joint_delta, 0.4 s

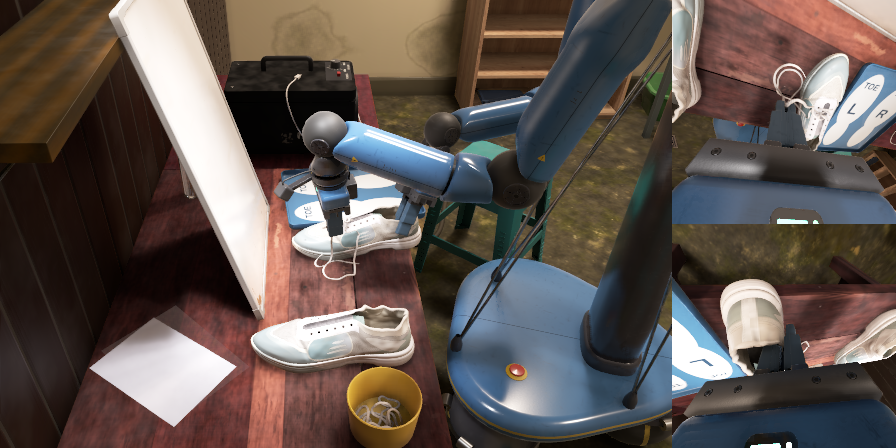R joints -39 -5 95 9 -64 3, 383 72 57, 24 38 -89, -58 79 18, 9. L joints 5 11 95 10 -108 -153, 490 218 139, -3 -17 -99, 49 -86 13, 2. Torso joints 497. Base. Camera 239 1090 825, 22 -77 -60, -96 -28 1

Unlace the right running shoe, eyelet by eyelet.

R499500493499505499491 L513498356474644457503 B500500500
